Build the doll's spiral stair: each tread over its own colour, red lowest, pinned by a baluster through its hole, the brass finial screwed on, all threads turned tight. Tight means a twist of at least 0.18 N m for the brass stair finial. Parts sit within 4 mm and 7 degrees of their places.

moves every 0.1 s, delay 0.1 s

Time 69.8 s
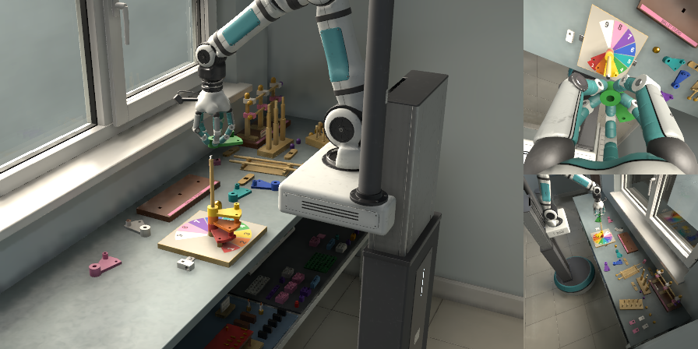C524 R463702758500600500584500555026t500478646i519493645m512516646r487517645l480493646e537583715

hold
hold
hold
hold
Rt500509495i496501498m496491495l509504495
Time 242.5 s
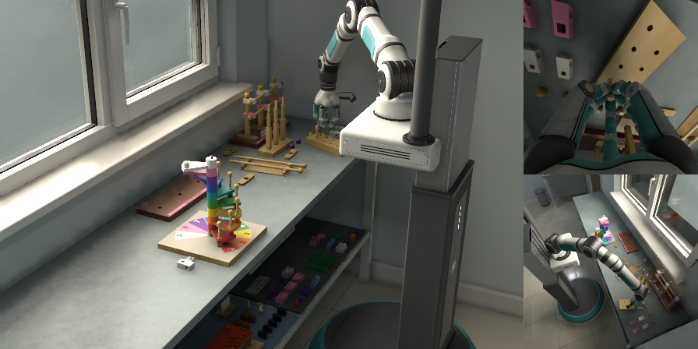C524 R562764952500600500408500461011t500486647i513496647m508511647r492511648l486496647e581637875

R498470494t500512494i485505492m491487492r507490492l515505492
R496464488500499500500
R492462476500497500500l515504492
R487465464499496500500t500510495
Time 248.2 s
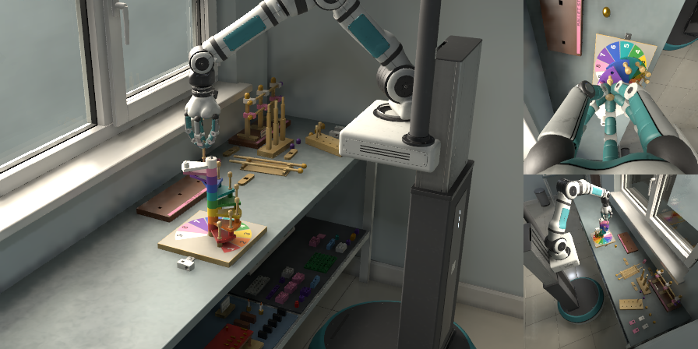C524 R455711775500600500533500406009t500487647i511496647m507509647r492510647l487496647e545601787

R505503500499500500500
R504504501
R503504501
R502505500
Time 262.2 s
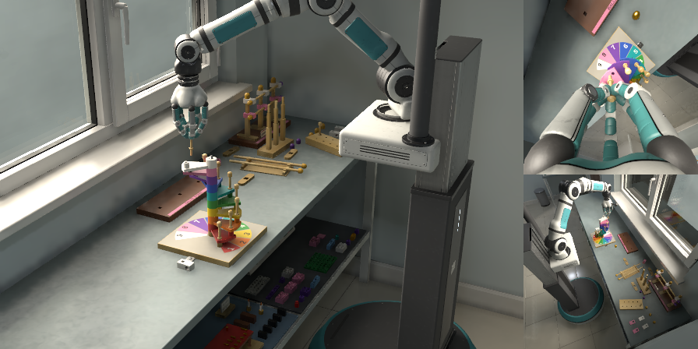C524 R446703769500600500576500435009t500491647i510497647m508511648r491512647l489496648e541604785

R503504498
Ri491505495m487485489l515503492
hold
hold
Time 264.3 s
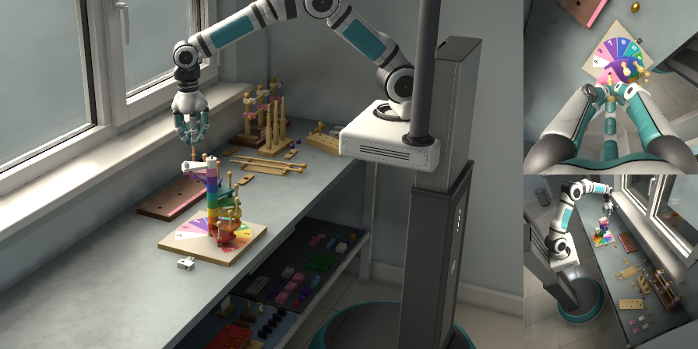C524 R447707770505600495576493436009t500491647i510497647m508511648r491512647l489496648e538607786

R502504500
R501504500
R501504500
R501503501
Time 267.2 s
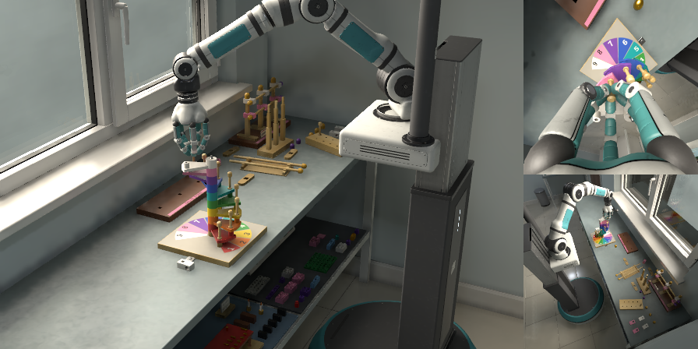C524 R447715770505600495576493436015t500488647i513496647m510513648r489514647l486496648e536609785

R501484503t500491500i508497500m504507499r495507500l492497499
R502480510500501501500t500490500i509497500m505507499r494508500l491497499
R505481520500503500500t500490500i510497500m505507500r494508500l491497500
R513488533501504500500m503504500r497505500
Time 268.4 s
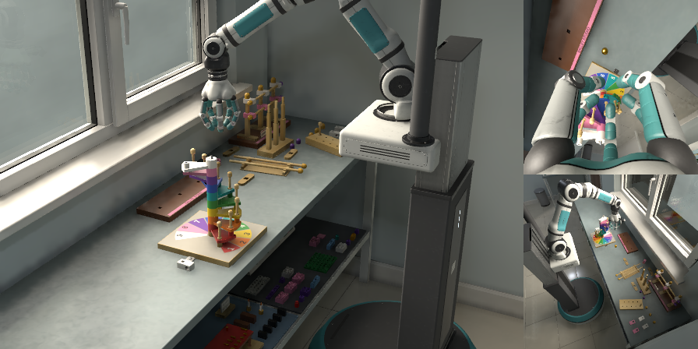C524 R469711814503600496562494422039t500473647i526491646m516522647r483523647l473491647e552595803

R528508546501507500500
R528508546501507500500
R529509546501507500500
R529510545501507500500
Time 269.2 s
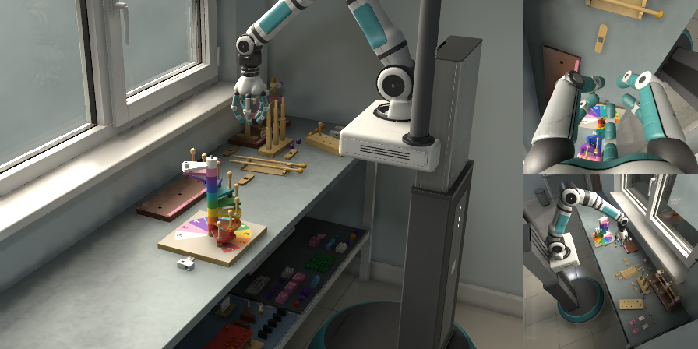C524 R492720854502600497544496410039t500473647i526491646m516522647r483523647l473491647e560594817

R529510545501507500500
R529511545501507500500
R528511545501507500500
R528511545501507500500
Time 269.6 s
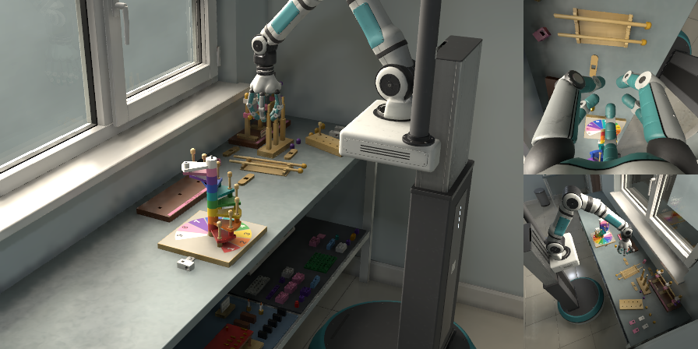C524 R505725874502600497534497406039t500473647i526491646m516522647r483523647l473491647e563596827

R528511545501507500500
R528511545501506500500
R529512544501506500500
R529512544501506500500
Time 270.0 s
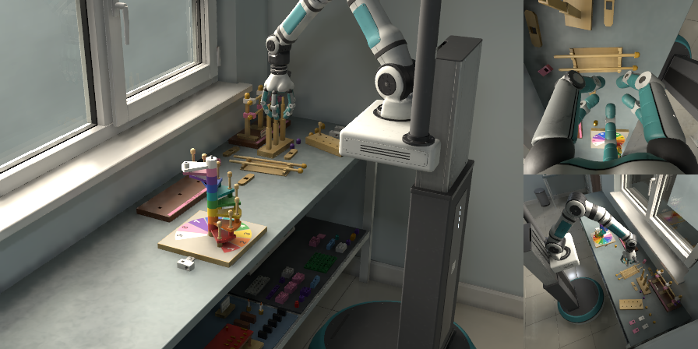C524 R517731894501600498525497403039t500473647i526491646m516522647r483523647l473491647e565600837

R528512544501506500500
R528512544502506500500
R528512544502505501500
R528513544501505501500
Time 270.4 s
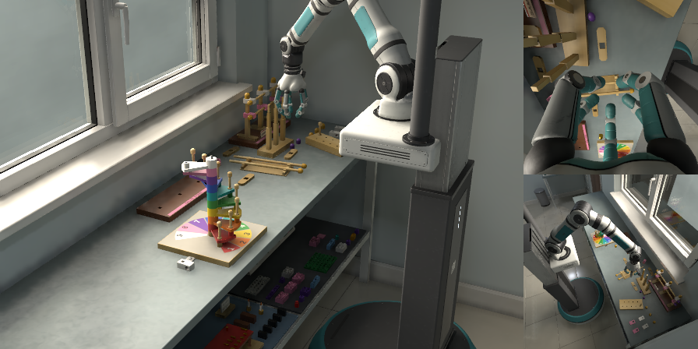C524 R529736914501600499516499401039t500473647i526491646m516522647r483523647l473491647e568607849

R528513544501505500500
R528514543501505500500
R528514543501505500500
R528514543501504500500
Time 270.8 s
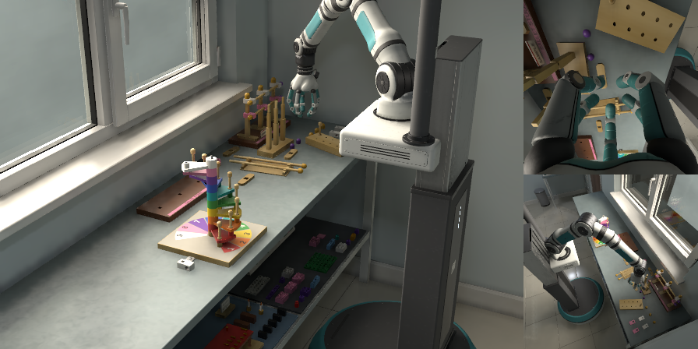C524 R541743934500600499509499400039t500473647i526491646m516522647r483523647l473491647e573617861

R527515542501504500500
R525516540501504500500
R523516536501503500500
R519515529501503500500
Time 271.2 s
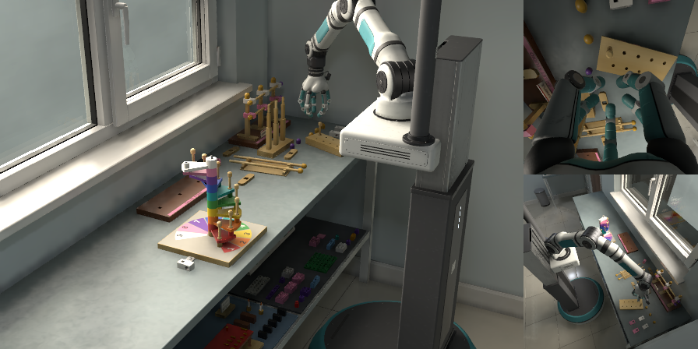C524 R552750952500600499503499400039t500473647i526491646m516522647r483523647l473491647e577631871

R515513521
R509510512501501500500
R504507506
R502503502
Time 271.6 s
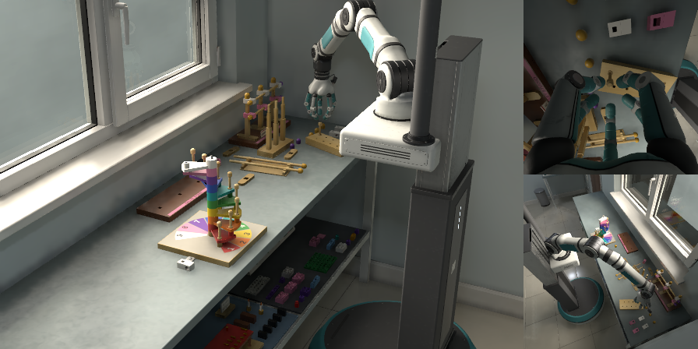C524 R556756959500600500501500400039t500473647i526491646m516522647r483523647l473491647e579639875

hold
hold
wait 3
R499499497
hold
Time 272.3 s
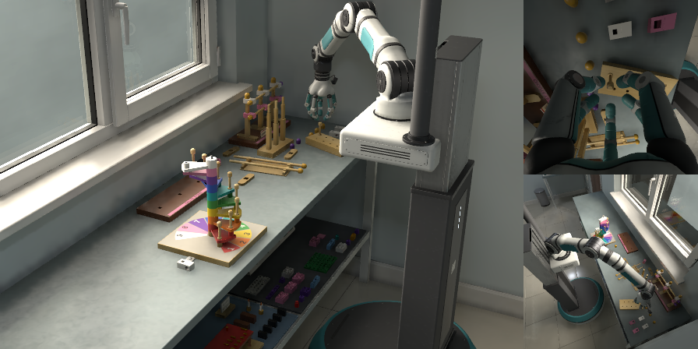C524 R556756959500600500501500400039t500473647i526491646m516522647r483523647l473491647e579639875

hold
hold
R500502498t500503500i497501500m498497500r502498500l504501500
R499507498t500505500i496501500m497496500r503496500l506502500
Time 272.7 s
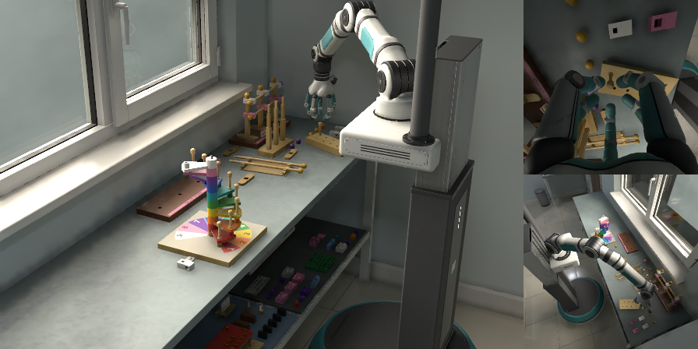C524 R556756958500600500501500400038t500473647i526492646m516522647r484522647l474492647e579639875

R499512498t500505500i496501500m497496500r503496500
R499515498500501501500t500505500i495502500m497496500r503496500l506502499
R500513499t500505500i495502500m497496500r503496500l506502499
R501509499t500505500i495502500m497496500r503496500l505502500
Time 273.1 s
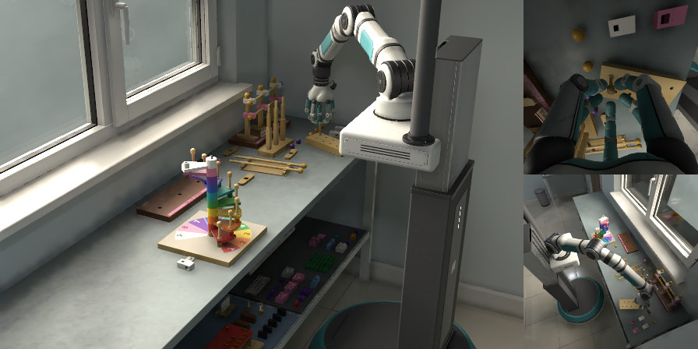C524 R555763958499600500500500400026t500480647i520493647m512517647r487517647l481494647e579644876

R501504499t500505500i495502500m497495500r503496500l505501500
Rt500505500i495502500m497495500r503495500l505501500
Rt500505500i495501500m496495500r504495500l505502500
Rt500505500i495501500m496495500r504495500l505502500
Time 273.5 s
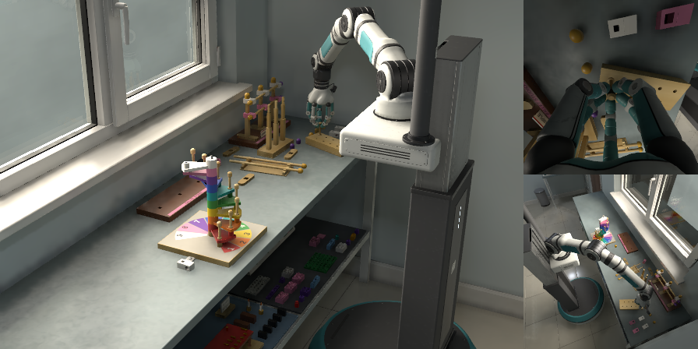C524 R555764958499600500500500400014t500486647i515495647m509512647r491512647l487495647e579644876

Rt500502500i494502500m499499500r504495500l505502500
R500498499t500500499i499500499l501500499
R500491499t500505497i494502496m495493495r504495496l506502496
R500483498t500508496i490503493m492489493r506491493l510503493
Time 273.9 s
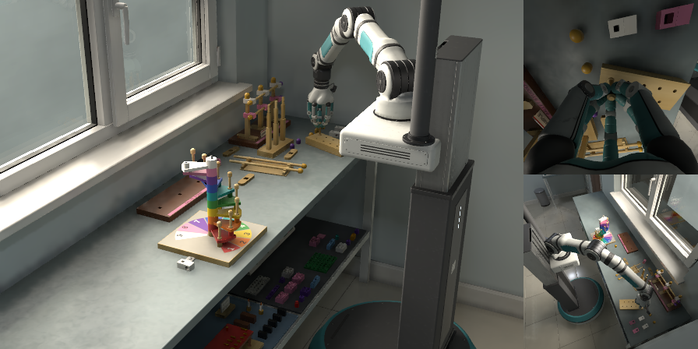C524 R555763958499600500500500400010t500487647i514495647m508511648r493510648l488496647e579644876

R498473492500499500500t500510495i486505492m491487491r508489491l513504492
R495467485500498500500
R490466474500497500500
R486468463500496500500m492488492
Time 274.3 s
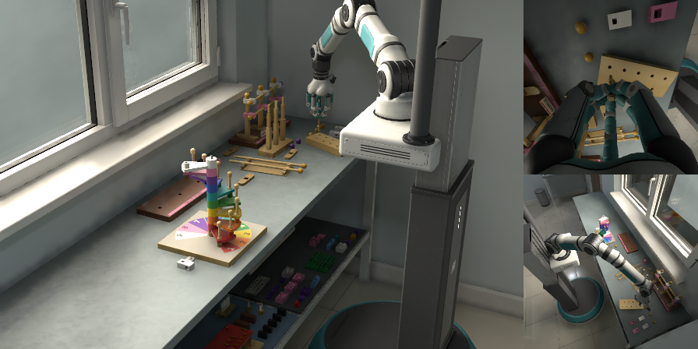C524 R553750952499600500503500400009t500488647i513496647m507511647r493509647l489496646e578630871

R483470458500495500500
R482472457500495500500
R481474456499495500500
R480475455499494500500
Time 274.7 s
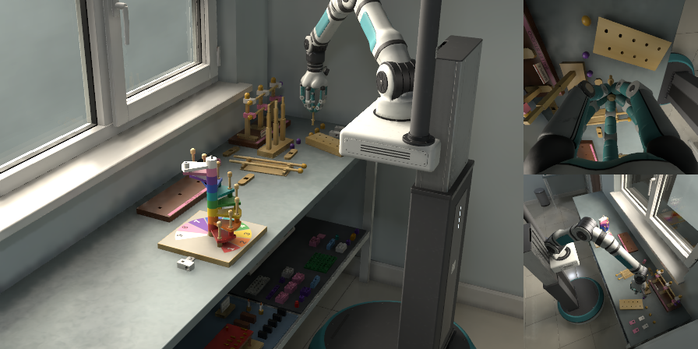C524 R545738934499600500511501401009t500488647i513496647m507511647r493509647l489496646e576613858

R479476455500493500500
R479476456500493500500
R479477456499493500500
R479478456499493500500
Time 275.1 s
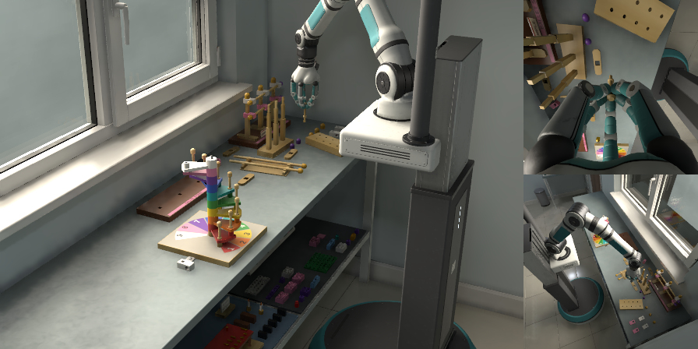C524 R537730917499600501520501402009t500488647i513496647m507511647r493509647l489496646e574604848

R478479455499492500500
R478480455499491500500
R478480456499491500500
R477480456500490500500
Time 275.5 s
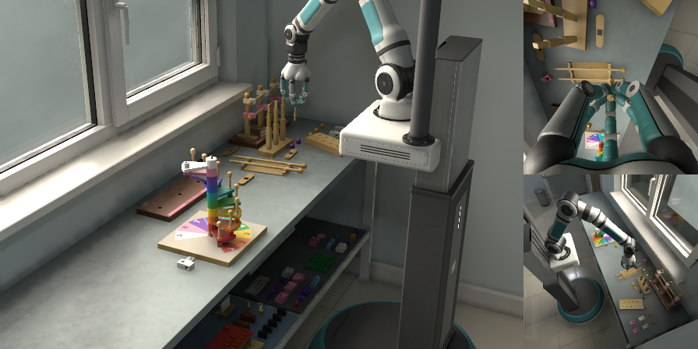C524 R526720895500600500534500406009t500488647i513496647m507511647r493509647l489496646e574593831

R476481456500490500500
R476482456499490500500
R476482456499489500500
R476482456499489500500
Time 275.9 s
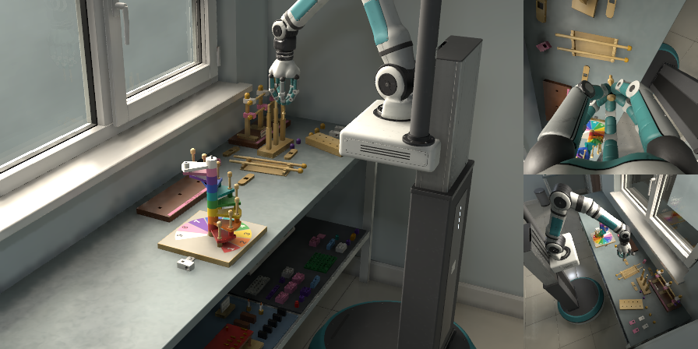C524 R515712875500600501548501412009t500488647i513496647m507511647r493509647l489496646e574588819

R476483456499489501500i487504492m493487492l511504493
R475484457499489501500
R475484457500488500500
R475484457500488500500
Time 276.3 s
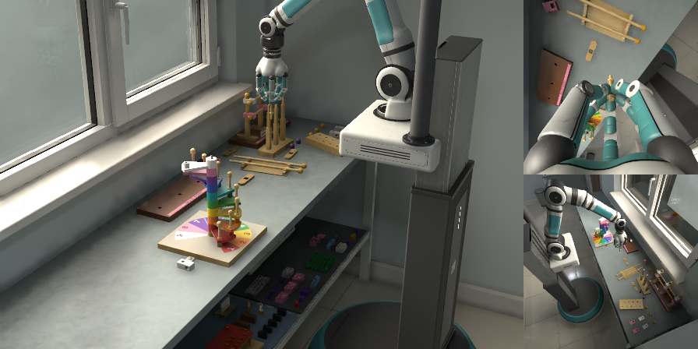C524 R503705856500600501563501422008t500488647i513496647m508510647r493509647l489496646e575585811

R475485456499488500500
R474486457499488500500
R473486457499489501500
R474486457499489501500
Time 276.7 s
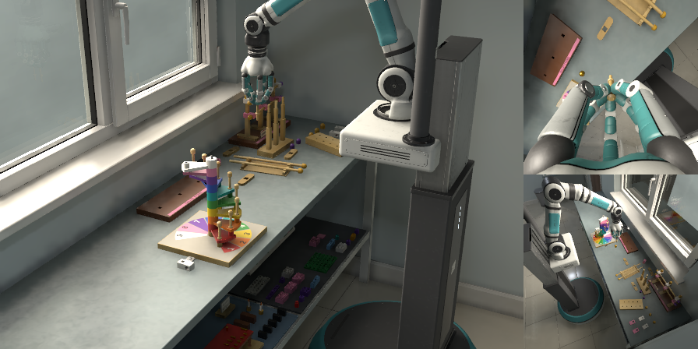C524 R491699837500600501576500434008t500488647i513496647m508510647r493509647l489496646e574585805

R474487457499489500500
R473488457499489500500
R472489457500489501500
R473489457500490501500
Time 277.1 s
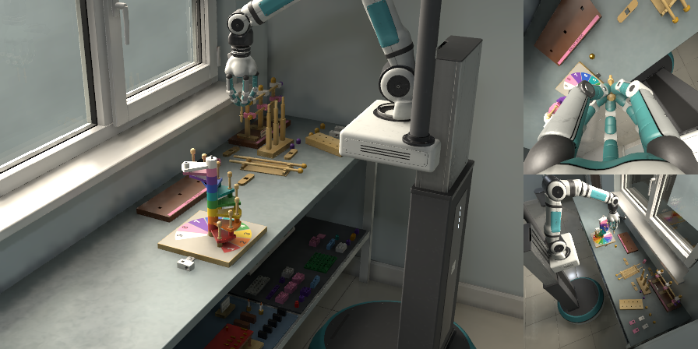C524 R479694817500600501586501448008t500488647i513496647m508510647r493509647l489496646e569586800

R473490457499490500500
R472490458499490500500
R471492458499491500500
R471493457499492501500
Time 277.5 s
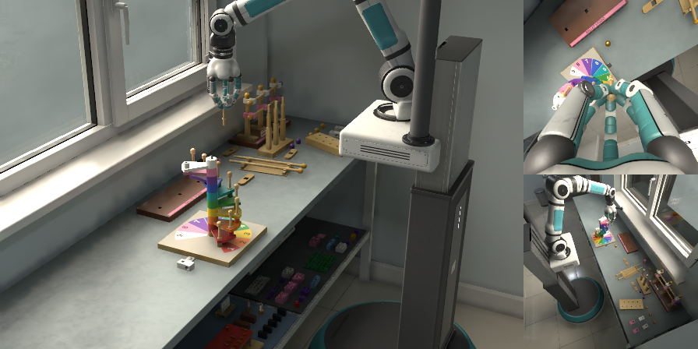C524 R466690798500600500592500461008t500488647i513496647m508510647r493509647l489496646e561590795

R472494457500492501500
R472495457500492501500
R471498457499492500500
R472501457499493500500m493488493l510504494
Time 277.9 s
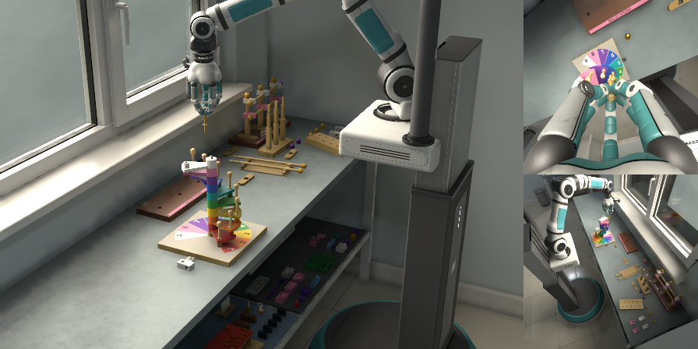C524 R453688779500600500596500473008t500488647i513496647m508510647r493509647l489496646e550597789

R474505459500494501500
R478509463500494501500
R487514472499495500500
R494516481499497501500
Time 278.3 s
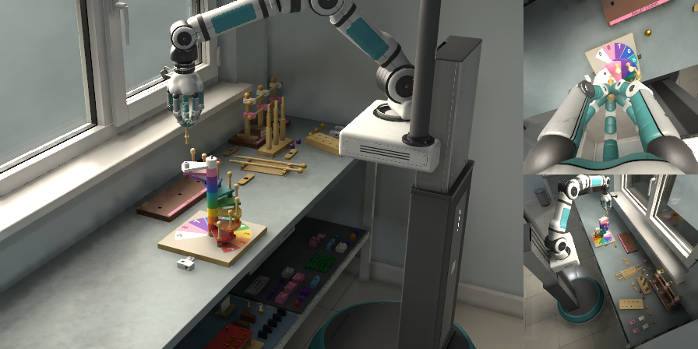C524 R443693763501600501598500481008t500488647i513496647m508510647r493509647l489496646e540606782

R500513490
R504509496
R503504500500499500500
hold
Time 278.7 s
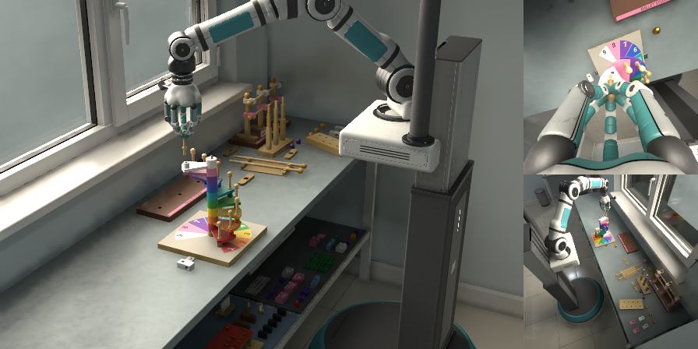C524 R443697760500600500598500483008t500488647i513496647m508510647r493509647l489496646e539607781

hold
Ri486505492l510503495
hold
hold
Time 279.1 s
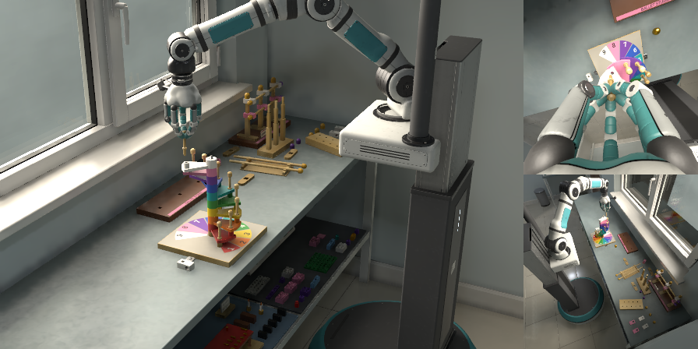C524 R442698760500600500599500483008t500488647i513496647m508510647r493509647l489496647e539607781

R503498501
R503499502
hold
R502499501
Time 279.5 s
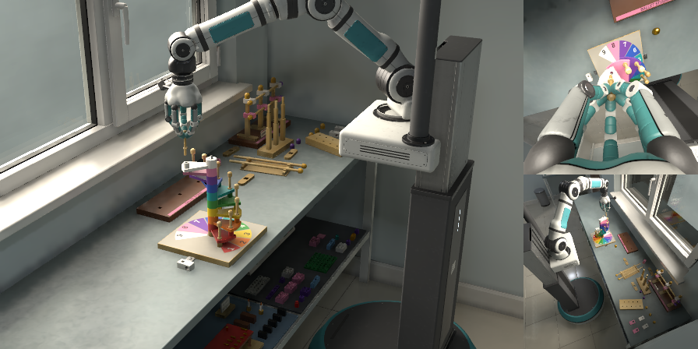C524 R443697760500600500599500483008t500488647i513496647m508510647r493509647l489496647e539607781

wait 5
R502500500
R502502500499500499500
R502504501499500498500
R501505501499501498500
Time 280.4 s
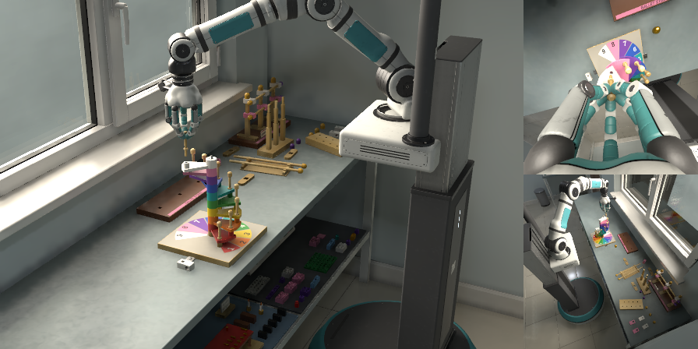C524 R443699760502600500599498483008t500488647i513496647m508510647r493509647l489496647e539607781

R501504501
R502504501500500500500
R502504501
R501505500
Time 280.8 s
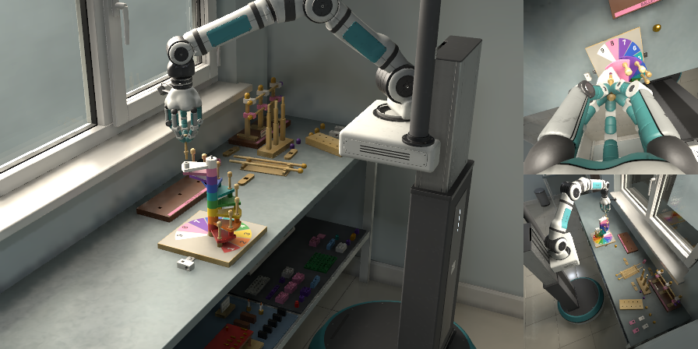C524 R443701760502600499599497483008t500488647i513496647m508510647r493509647l489496647e538608781

R501505500
R502504500
R502503501
R502503501
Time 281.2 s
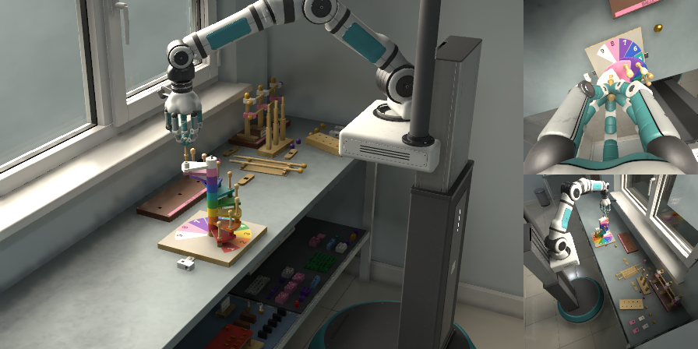C524 R443704760502600499599498483008t500488647i513496647m508510647r493509647l489496647e537609781

R501503501
R501503500
R502504500
R502504501
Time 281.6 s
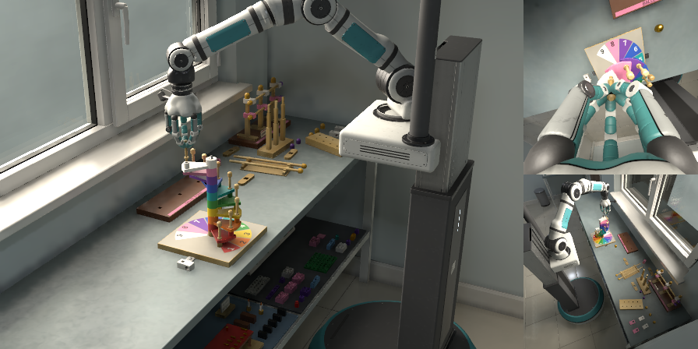C524 R443706760502600499599498483008t500488647i513496647m508510647r493509647l489496647e537610781

R502504501
R501504500
R501504499t501509495i486505491m494487492
R501503499
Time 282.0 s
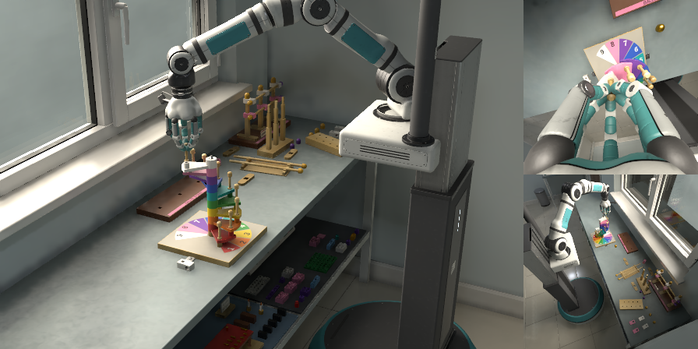C524 R443708760502600499599497483008t500488647i513496647m508510647r493509647l489496647e536610781

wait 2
R502499501t501509495m494488493r507490493l509503495
Rt500504498i493502497m497494497r504495497l505502498
Rt500499500i500500501m500499500r501500500l501500500
Ri501500500m501500500r500501500l499500500
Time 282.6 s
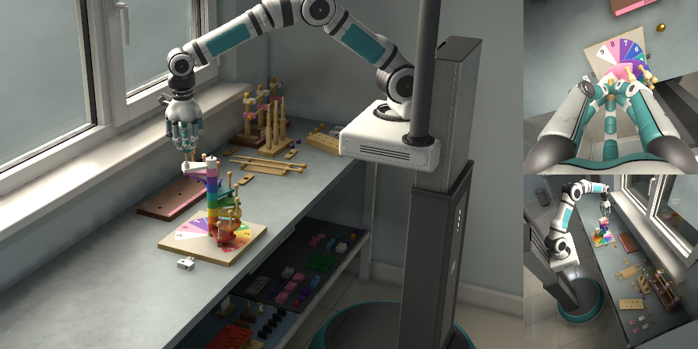C524 R443709760502600499599497483009t500487647i513495647m508511648r493510647l488496647e536610780

Rm500501499
Rt500500499i500500498m500501499r499501499l499500499
R501498500t500499499i501500499m501501499l498499499
R501491500t500494499i505498499m504504499r496505499l494498499
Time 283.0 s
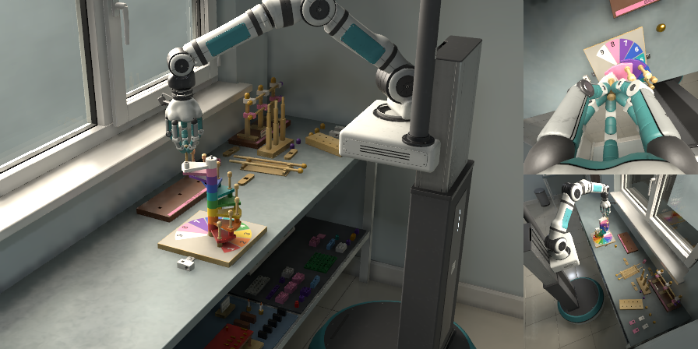C524 R443709760502600499599498483013t500486647i514495647m509512647r492511647l487496647e536610780

R500484502t500491500i509497500m505507500r495507500l492497500
R500477507500501500500t500490500i510497500m506508500r494509500l490497500
R501475514500502500500t500490500i510497500m506509500r493509500l489497500
R507481528500504500500t500490500i510497500m506509500r493509500l489497500
